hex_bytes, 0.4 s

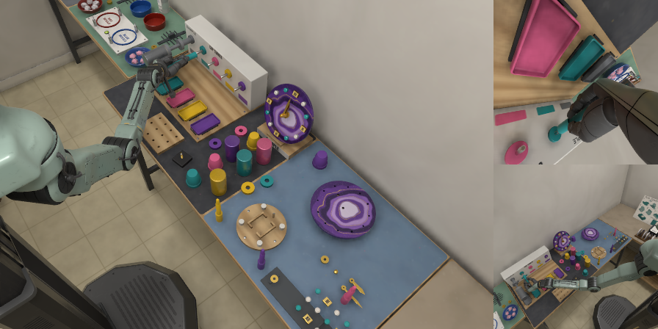R -247 1097 1281, 69 4 72, -57 64 51, 5, tips 19 43 148, 31 65 150, 8 70 150, -13 52 67. Base. Camera 1210, 1 82 57, 100 -1 0

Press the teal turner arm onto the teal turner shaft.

81E7CC9B0800800800FFF8008008008008008007FD81B80E8008008007FE800804
